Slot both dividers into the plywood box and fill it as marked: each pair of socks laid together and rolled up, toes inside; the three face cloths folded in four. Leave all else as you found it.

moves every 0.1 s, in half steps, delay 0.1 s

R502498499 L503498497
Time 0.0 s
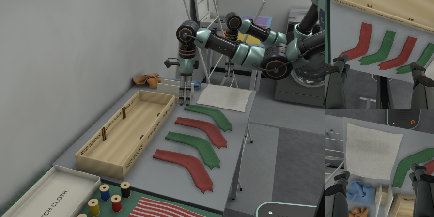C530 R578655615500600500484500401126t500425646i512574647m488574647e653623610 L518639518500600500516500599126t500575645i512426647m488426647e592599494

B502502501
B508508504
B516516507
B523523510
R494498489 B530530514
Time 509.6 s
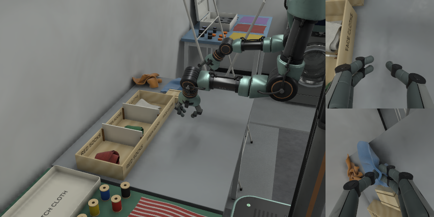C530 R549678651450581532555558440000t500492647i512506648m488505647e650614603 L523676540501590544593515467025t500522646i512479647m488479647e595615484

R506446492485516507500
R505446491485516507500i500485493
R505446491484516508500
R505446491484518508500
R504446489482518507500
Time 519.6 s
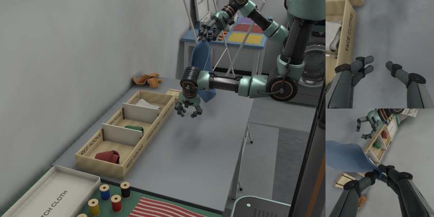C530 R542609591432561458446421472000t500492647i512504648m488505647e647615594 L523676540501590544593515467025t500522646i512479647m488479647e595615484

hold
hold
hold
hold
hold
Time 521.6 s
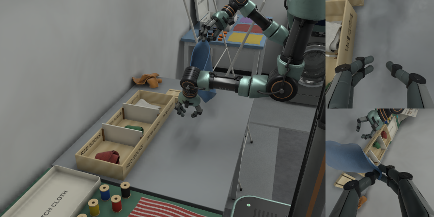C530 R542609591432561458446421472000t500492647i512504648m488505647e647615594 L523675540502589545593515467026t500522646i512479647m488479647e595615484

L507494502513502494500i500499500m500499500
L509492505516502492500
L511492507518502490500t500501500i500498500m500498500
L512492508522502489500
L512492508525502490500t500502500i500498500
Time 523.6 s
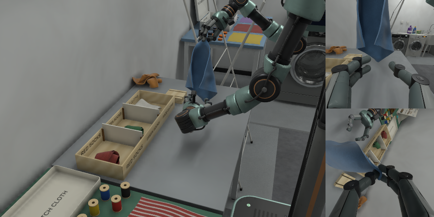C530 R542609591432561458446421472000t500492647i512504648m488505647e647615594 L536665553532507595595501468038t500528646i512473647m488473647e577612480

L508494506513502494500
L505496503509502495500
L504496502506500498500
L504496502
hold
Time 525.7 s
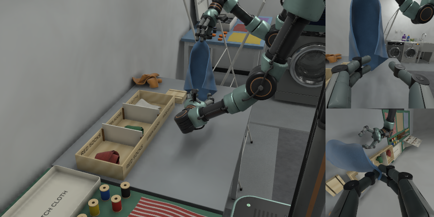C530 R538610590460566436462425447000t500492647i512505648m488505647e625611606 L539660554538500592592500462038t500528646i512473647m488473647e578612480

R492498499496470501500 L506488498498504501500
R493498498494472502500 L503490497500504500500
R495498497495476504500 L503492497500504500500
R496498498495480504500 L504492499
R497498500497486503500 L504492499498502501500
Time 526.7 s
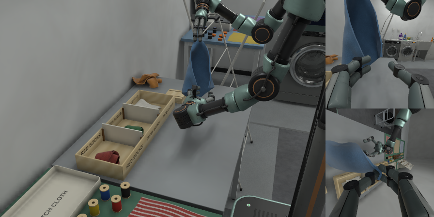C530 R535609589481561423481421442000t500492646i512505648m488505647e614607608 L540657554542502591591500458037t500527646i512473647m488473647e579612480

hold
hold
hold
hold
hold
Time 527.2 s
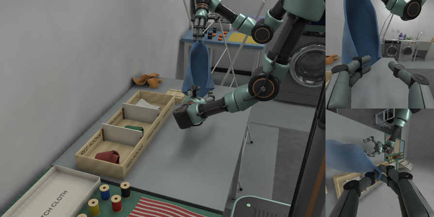C530 R535609589481561423481421442000t500492646i512505648m488505647e614607608 L540657554542502591591500458037t500527646i512473647m488473647e579612480

hold
hold
hold
hold
hold
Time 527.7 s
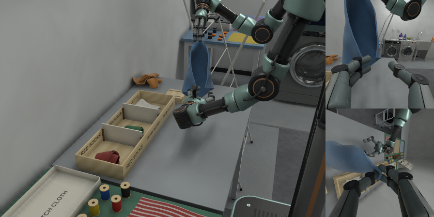C530 R535609589481561423481421442000t500492646i512505648m488505647e614607608 L540657554542502591591500458037t500527646i512473647m488473647e579612480

hold
hold
hold
hold
hold
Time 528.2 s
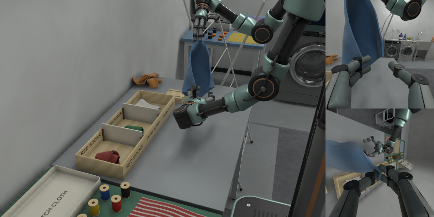C530 R535609589481561423481421442000t500492646i512505648m488505647e614607608 L540657554542502591591500458037t500527646i512473647m488473647e579612480

hold
hold
L505498503t500499500i500501500m500501500
L509498508
L516496516502498499500t500495499i500504499m500504499
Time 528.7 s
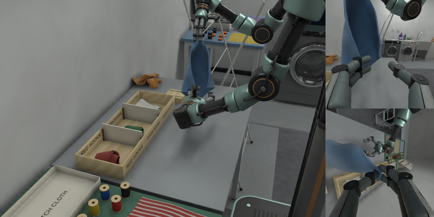C530 R535609589481561423481421442000t500492646i512505648m488505647e614607608 L540657554542502591591500458037t500527646i512474647m488473647e579612480

L518496522503496500500t500497500i500504500m500504500
L522498526503494500500t500497499i500503499m500503499
L521498529t500494498i500505499m500505499
L521498529500496500500t500499500i500501500m500501500
L516498528500496500500t500496499i500503499m500503499
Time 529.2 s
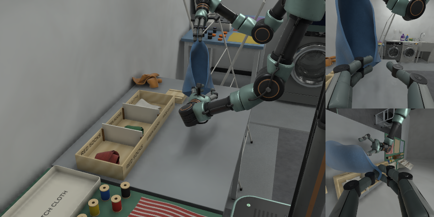C530 R535609589481561423481421442000t500492646i512505648m488505647e614607608 L545657560539500592592500461027t500522645i512478646m488478646e584613483

L516498528t500502501i500499501m500499501
L516498528500498500500t500497500i500503500m500503500
L516498528t500499501i500501501m500502501
L516498528500498500500t500499500i500502500m500502500
L512498524t500494499i500505499m500505499
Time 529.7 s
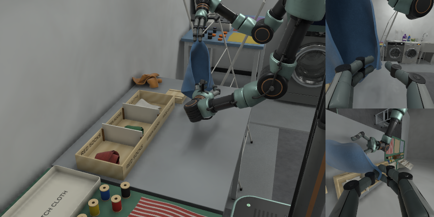C530 R535609589481561423481421442000t500492646i512505648m488505647e614607608 L549657569537500593593500463022t500519645i512481646m488481646e588614487

L507498515t500499500i500501500m500501500
L504498507t500495499i500504499m500504499
Lt500500501i500501500m500501500
Lt500502501i500500501m500500501
Lt500501501i500501501m500501501
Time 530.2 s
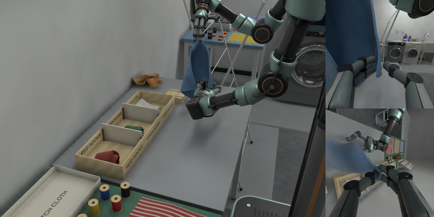C530 R535609589481561423481421442000t500492646i512505648m488505647e614607608 L550657573536500593593500464015t500516645i512484646m488484646e589614490

Lt500497500i500502500m500502500
Lt500497500i500503500m500503500
Lt500498499i500502499m500502499
Lt500494498i500506498m500506498
Lt500499500i500501500m500501500
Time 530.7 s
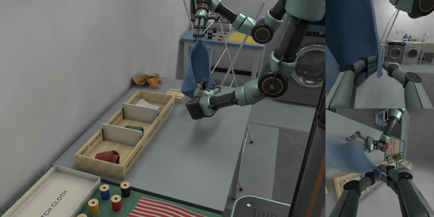C530 R535609589481561423481421442000t500492646i512505648m488505647e614607608 L550657573536500593593500464011t500514645i512486646m488486646e589614490

Lt500495499i500503499m500504499
Lt500492497i500506498m500506498
Lt500490496i500508497m500508497
Lt500492497i500507498m500507498
Lt500493497
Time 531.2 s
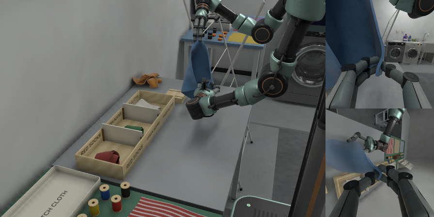C530 R535609589481561423481421442000t500492646i512505648m488505647e614607608 L550657573536500593593500464000t500507643i512491645m488491645e589614489

Li500506498
Lt500492497m500507498
Li500506498
hold
Li500507498m500507497
Lt500491496
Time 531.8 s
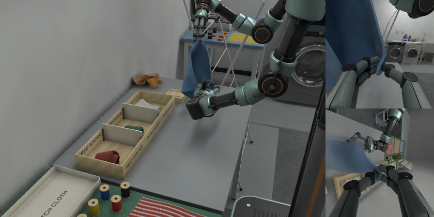C530 R535609589481561423481421442000t500492646i512505648m488505647e614607608 L550657573536500593593500464000t500507644i512492645m488492646e589614489

Lm500508497
Li500507497
hold
R504498499499502498500 L502496496
R506500501500504497500 L499496493498498501500
R510502502503510495500 L498494488494498502500
R514504501504516492500 L497492481493500504500
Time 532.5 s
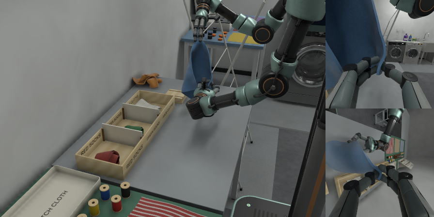C530 R536610590480562424477422442000t500492646i512505648m488505647e615607609 L550656572536502593593500464000t500507644i512492645m488492646e591614488

R517506502504520489500 L495488475491498505500
R518506503504524486500 L493486472488498507500
R521508503504528486500 L492486468486498509500
R524510504504532486500 L490484466486498509500i500508497
R525510502503532485500 L492484468486498509500
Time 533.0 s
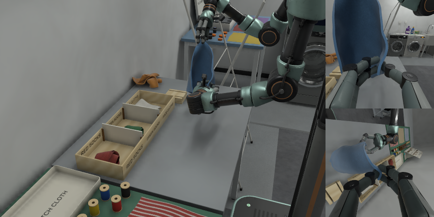C530 R541613591470567432455428448000t500492646i512504648m488505647e625610608 L547654564534515593594502466000t500507644i512492645m488492646e596615482

R524510501500532484500 L492482468485498510500
R522512498500530484500 L490482469484496508500
R520512496500528487500 L491484471485496507500
R519512495500528487500 L493484472486498509500
R519514492499528486500 L495482473485498510500
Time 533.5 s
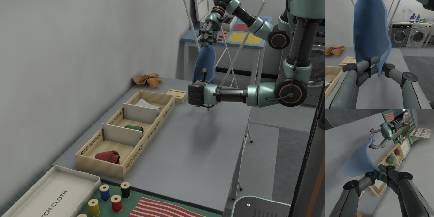C530 R546616591463572441434435462000t500492646i512504648m488505647e633613605 L544650557530530591594505468000t500507644i512493645m488492646e599615476

R521516491497528487500 L497482474483496511500
R521516491497526487500 L500482474483496511500
R524518491497526487500 L500480474483496511500
R524520491497528487500 L500480474482496512500
R525520490497528487500 L501480473483496514500
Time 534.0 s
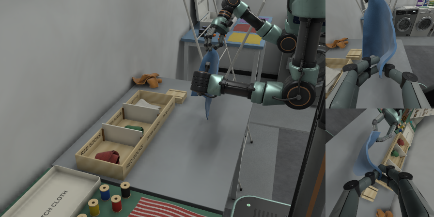C530 R551621589458575450419444483000t500492646i512504648m488505647e641615598 L543646550523547585595510470000t500507644i512493646m488492646e603615470

R524518488495528488500 L501480473483496514500
R522518489495526488500 L502480475482496512500
R522520492495524488500 L503482479483496511500
R519518492494522489500 L505484481485496510500
R519516492492520491500 L504484483485496510500
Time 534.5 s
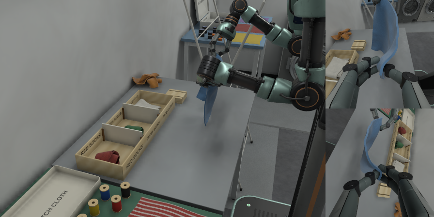C530 R556627587455578457412453506000t500492646i512504648m488505647e649615587 L543641543513562577594516471000t500506644i512492646m488492646e608614466

R518514493492520491500 L504484483486496511500
R518512493492518491500 L504484483488496510500
R518512493492516491500 L506486485486498509500
R516514492491518489500 L507486484486498509500
R515514493491518489500 L508486485488496510500
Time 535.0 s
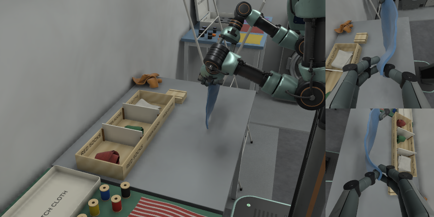C530 R561631585455579459411464528000t500492646i512504648m488505647e655614580 L544638538503574568594522472000t500506644i512492646m488492646e613614467

R515512493492516491500 L508486485489496509500
R515510493492514491500 L507488486488498507500
R512508493494512492500 L505490488489498506500
R509506495495508494500 L504492492494498505500
R506504498497506497500 L503494495495498504500
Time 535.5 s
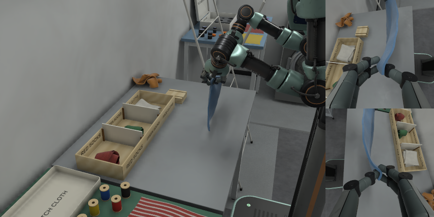C530 R564634583456580459413473540000t500492646i512505648m488505647e658613577 L545635534496579561593525473000t500506644i512492646m488492646e617613471

hold
hold
R502498499 L502498499
L502498499
hold
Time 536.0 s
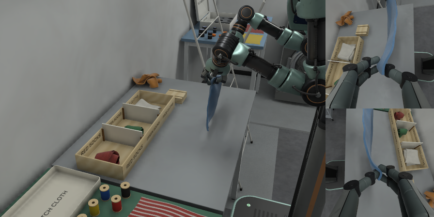C530 R564635583456580460413474542000t500492646i512505648m488505647e659613576 L545635534495580560593526473000t500506644i512492646m488492646e618613472

R502498499499500498500
hold
hold
hold
hold
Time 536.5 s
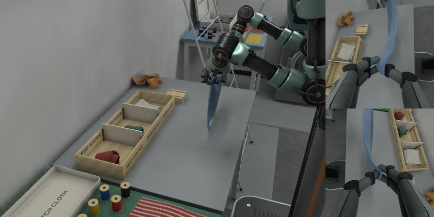C530 R564635583457580459413474542000t500492646i512504648m488505647e658613576 L545635534495580560593526473000t500506644i512492646m488492646e618613472

hold
hold
hold
hold
R503504500 L502506499
R503510500 L502516499
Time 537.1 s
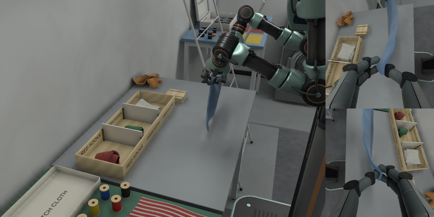C530 R564635583457580459413474542000t500492646i512505648m488505647e658613577 L545635534495580560593526473000t500506644i512492646m488492646e618613472

R501516502502500499500 L502528499497500500500
R501518502 L502536499
R500520503502500499500 L500538500497500500500
R500522503 L497534500
R497520503500500497500 L496528501499500498500
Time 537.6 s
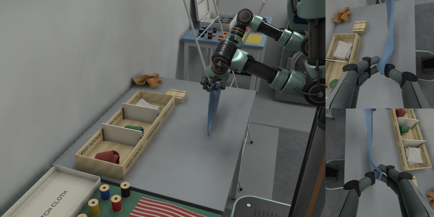C530 R564640584458581460413475542000t500492646i512505648m488505647e659613576 L545643534495581558593525472000t500506644i512492646m488492646e620613472

R493520504 L493526504496502498500
R485520504502500496500 L487522506
R481520508 L481520508497500497500
R476518509502498496500 L476518509497500497500
R472520510 L474518509496500498500
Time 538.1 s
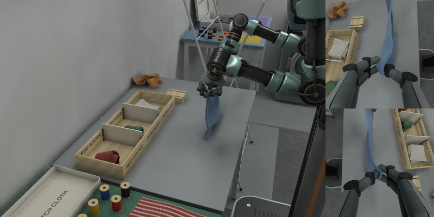C530 R561645585460583460412477541000t500492646i512504648m488505647e655614577 L541650535497583556593523471000t500506644i512492646m488492646e616614474

R471518511499500496500 L474518509496500498500
R473518512501500494500 L472516510497500497500
R472518510 L473516512497502497500
R472518510500500497500 L475518510496502498500
R473518512501500494500 L474518509496500498500t500491496
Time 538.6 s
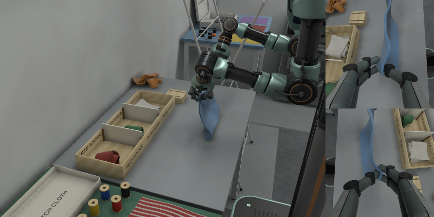C530 R553651588464584460411481540000t500492646i512504648m488505647e646615581 L533655538500584554593519469000t500506644i512492646m488492646e607615478

R473520512501498494500 L474518509497500497500
R472520510501498494500 L475518510496502495500
R471520511501500494500 L473520512495502497500
R471520511501500494500 L471520511495500497500
R471520511501498494500 L471520511496500495500
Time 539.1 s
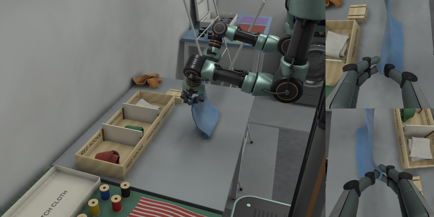C530 R544658592470586460409486539000t500492646i512505648m488505647e634615586 L525662541504587550594514467000t500506644i512492646m488492646e596615484

R471518511501498494500 L472518510496502495500
R471516511501500494500 L474516509497502497500
R472514510499500496500 L474514509497500497500
R474512509500498497500 L475512510497500497500
R475510510500498497500 L475508510496500498500
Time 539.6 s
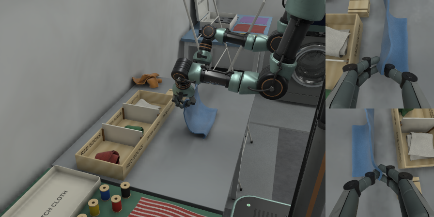C530 R536663595474588459408491538000t500492646i512505648m488505647e625613590 L518667544508588548594509466000t500506644i512492646m488492646e587614486

R473510512500500497500 L475508510496502498500
R473510512500500497500 L475508510497502497500
R472508510500500497500 L474508509
R472506510500500497500 L474506509499500498500
R473506512500500497500 L475506510499500498500
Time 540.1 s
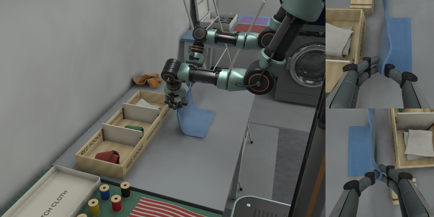C530 R528666598478588459407494537000t500492646i512505648m488505647e616610594 L510670547511589545594506465000t500506644i512492646m488492646e577611490

R478506511500500497500 L479504509499500498500
R482504507500498497500 L482504507499500498500
R488502505 L488502505497500500500
R491500502 L493500504
L498498501500500500500
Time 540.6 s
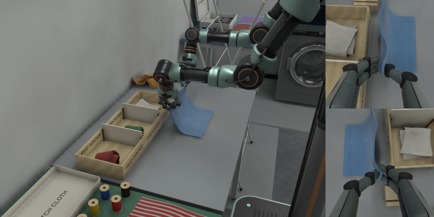C530 R522668600480589459407496536000t500492646i512505648m488505647e608606597 L504672549513589543594503465000t500506644i512493646m488492646e569607494

L502498499
hold
hold
L502498499
hold
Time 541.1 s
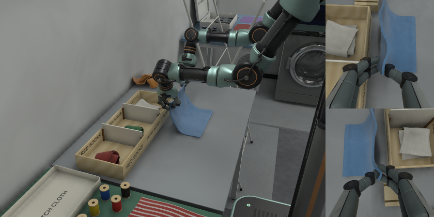C530 R521668600480589459407496537000t500492646i512505648m488505647e608606597 L504672549513589544594503465000t500506644i512493646m488492646e569607493

hold
hold
hold
hold
hold
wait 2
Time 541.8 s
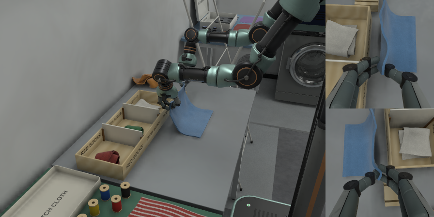C530 R521668600480589459407496537000t500492646i512505648m488505647e608606597 L504672549513589544594503465000t500506644i512493646m488492646e569607493

hold
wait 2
R504500499 L503500497
R506504498 L502504496
R507508496501502502500 L505510493501500502500
R511510494 L506512492501500504500
